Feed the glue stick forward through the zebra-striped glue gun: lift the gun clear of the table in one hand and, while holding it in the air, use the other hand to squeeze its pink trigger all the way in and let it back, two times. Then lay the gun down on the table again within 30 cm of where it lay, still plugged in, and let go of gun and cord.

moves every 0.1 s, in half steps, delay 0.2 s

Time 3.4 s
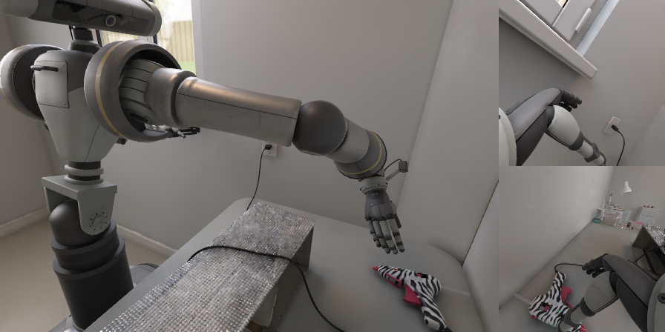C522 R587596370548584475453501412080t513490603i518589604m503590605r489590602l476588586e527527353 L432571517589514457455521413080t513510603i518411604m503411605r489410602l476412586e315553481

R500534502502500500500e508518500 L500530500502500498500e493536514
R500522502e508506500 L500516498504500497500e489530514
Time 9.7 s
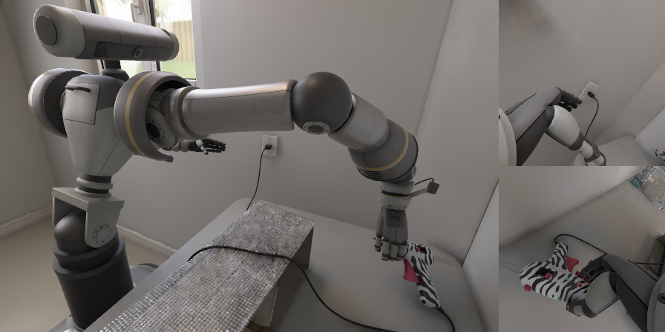C522 R587603372523590536469542415037t513513605i518563605m503562605r490571602l477559592e525514347 L464580486578521440438506422080t513510603i518411604m503411605r489410602l476412586e335574494

R449436530526486509500 L584500428492512512500
R436432539524488508500r500496500 L582500429492512512500
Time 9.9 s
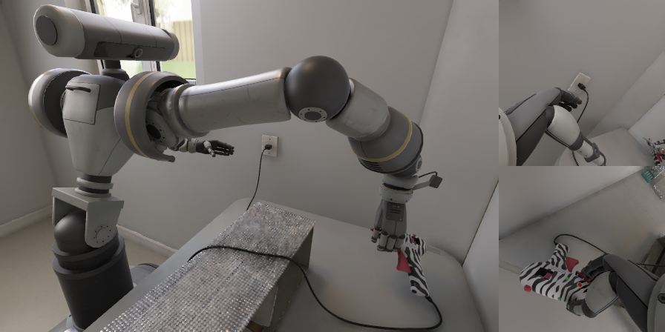C522 R584597374517586547472550418036t513513605i517564605m503562605r490569602l477559592e522509345 L473580478573523436434501425080t513510603i518411604m503411605r489410602l476412586e345577496

R429436545522488508500r500496500e457458466 L582500429492512512500
R424442548522488508500e457468466 L584498428492512512500
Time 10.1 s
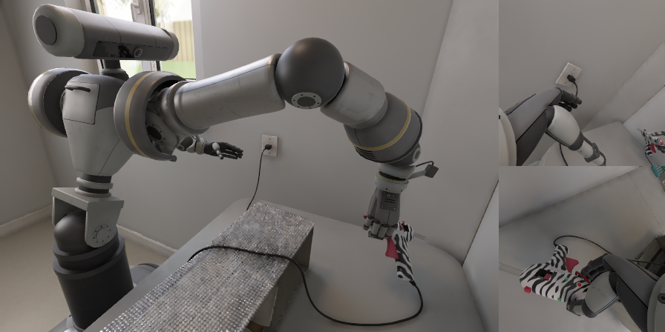C522 R578590379512582556474557422036t513513605i517563605m503562605r490566602l477559592e518503342 L482580469569524432431496428080t513510603i518411604m503411605r489410602l476412586e356578497

R420450550522490508500r500496500 L586500428492514512500
R416456551522490508500 L584500428492514512500e606484489
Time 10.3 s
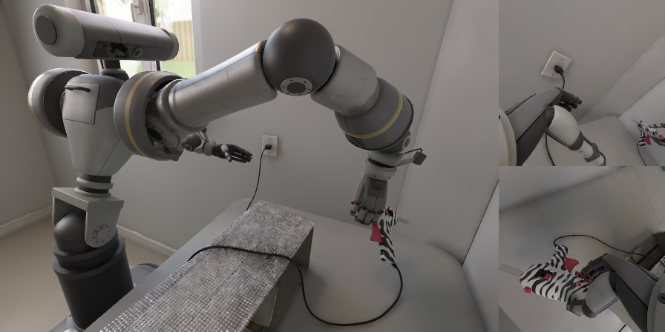C522 R570583384507577563476563426036t513514605i517563605m503562605r490564602l477559592e513498338 L491580461565525428428491432080t513510603i518411604m503411605r489410602l476412586e367580497

R415462553522488508500r500496500 L581498433492512510500e601478486
R415466553524488508500 L577498434494510509500e596478481
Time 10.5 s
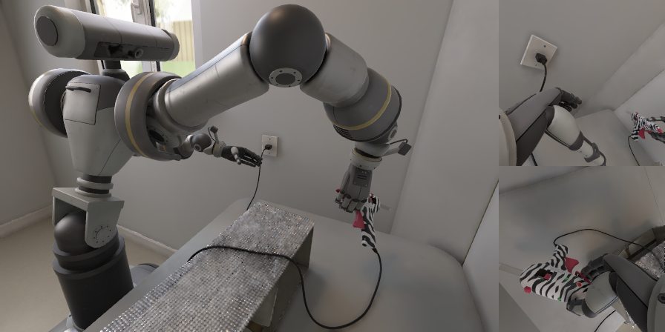C522 R561578390503572570477568431036t513514605i517563605m503562605r490562602l477559592e509495335 L500580453560525424425486436080t513510603i518411604m503411605r489410602l476412586e379580496

R413472556524488508500m501486496r500496499 L570500441494510509500
R412474558522488508500 L560498452496508509500
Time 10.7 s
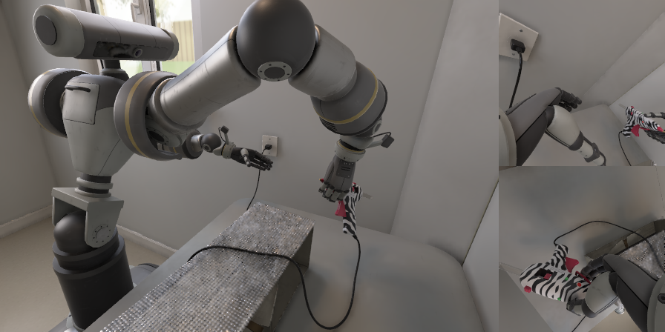C522 R551573396497566575478573436036t513514605i517563605m503562605r490560602l477559592e505493332 L508580446555525420422481440080t513510603i518411604m503411605r489410602l476412586e390577495

R412476558522488508500 L546496462497506507500
R415482553522488508500 L535498469497506505500e545472489
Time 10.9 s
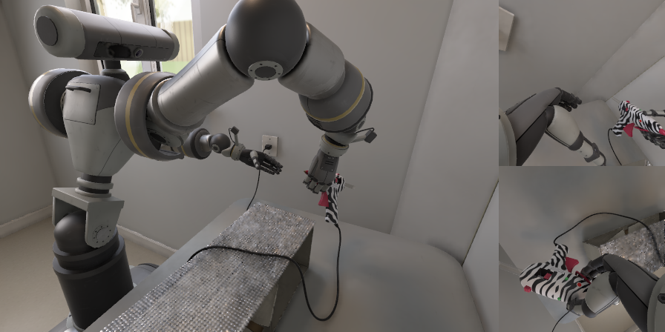C522 R542570402492559581478578441036t513514605i517563605m504562605r490558601l477559592e502492329 L515580439551525418421477443080t513510603i518411604m503411605r489410602l476412586e400575492

R433488542517492505500r500498500 L524500479496504503500e532468498
R455492529513494504500 L516500489e521476502
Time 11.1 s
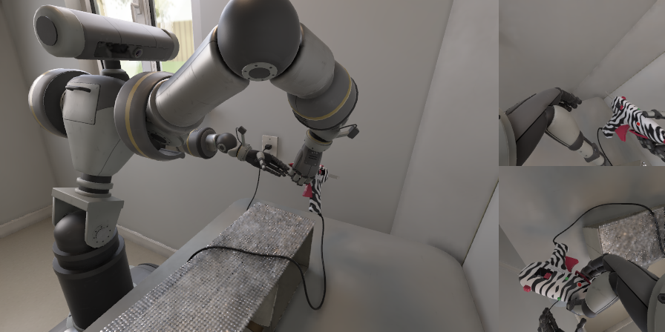C522 R532568409487552585479582447036t513514605i518563605m504562606r490557601l477559592e500493328 L520579435549525417420474445080t513510603i518411604m503411605r489410602l476412586e406573490

R476494515 Le511488502
R493498505
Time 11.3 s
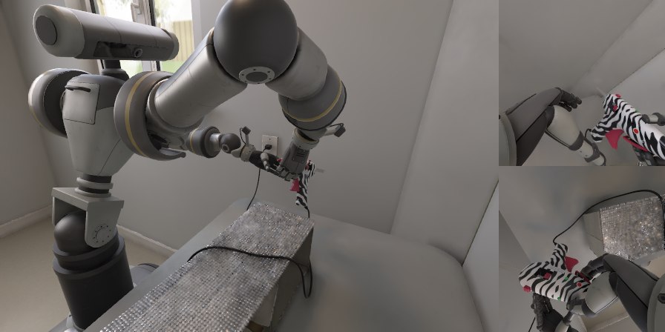C522 R526567413484546587479585451036t513514605i518563605m504562606r490557601l477559592e499493326 L522579433548525416420473447080t513510603i518411604m503411605r489410602l476412586e410569490

hold
hold
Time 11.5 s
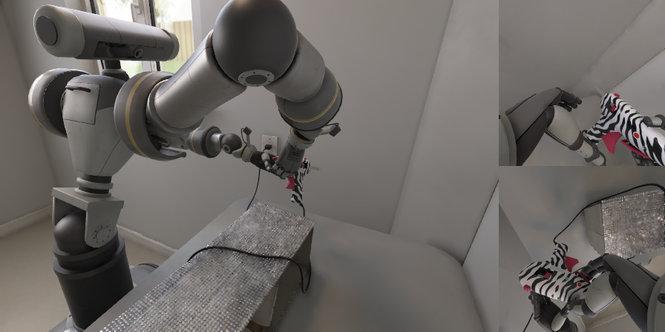C522 R524566415483545588479585452036t513514605i518563605m504562606r490556601l477559592e498494326 L523579433548525416420473447080t513510603i518411604m503411605r489410602l476412586e411567490

L508504488498500498500t500499501i500502501m500502500r500502500l500501501
L515510475493500497500t500496501i500505501m500505500r500505500l500503502
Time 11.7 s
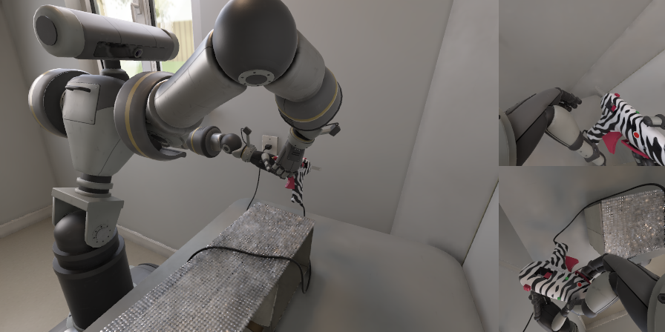C522 R524566415483545588479585452036t513514605i518563605m504562606r490556601l477559592e499494326 L523579433548525416420473447080t513510603i518411604m503411605r489410602l476412586e411567490

R500500498502500500500 L524516458489500496500r500505500
L533518449489500494500t500496501m500501500r500504500l500503502
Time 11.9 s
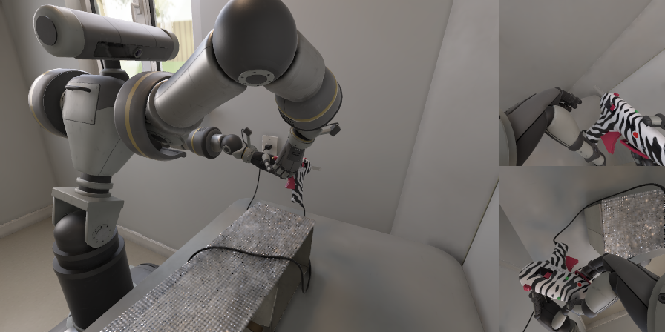C522 R524566415483545588479585452036t513514605i518563605m504562606r490556601l477559592e499494326 L524580431548523415420473447080t513510604i518412605m503411605r489411602l476413586e412568489

R500498500 L532516447493500495500t500488502i500503501m500501500
Rm499485495r500497500 L528512454t500498500i500501500m500501500
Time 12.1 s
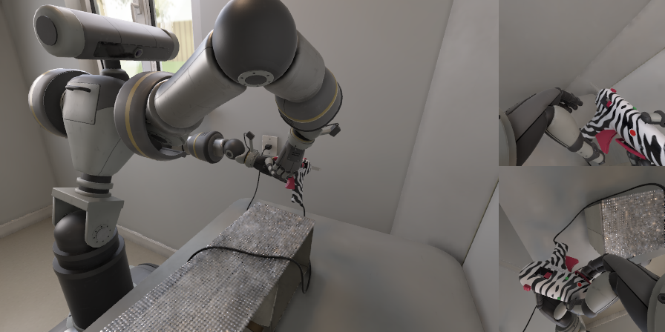C522 R524566415483544588479586453036t513514605i518563605m504562606r490556601l477559592e498494326 L526581426548519414419472448079t513507604i518416605m503415605r490415602l476415587e414571485

L518508468t500494501i500503501m500502500
L511504482500500500500t500489501i500507501m500504500r500505500l500504502
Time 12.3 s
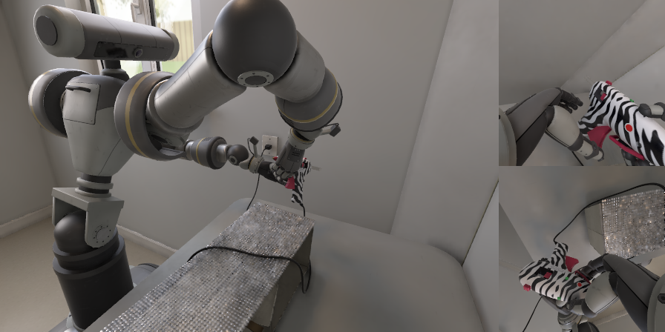C522 R524566415483544588479586453036t513514605i518563605m504562606r490556601l477559592e498494326 L530583421548516414419472449073t513502605i518417606m503415605r490416602l476416588e417574479

L505502493t500503499i500499499m500501500r500501500l500501500
hold
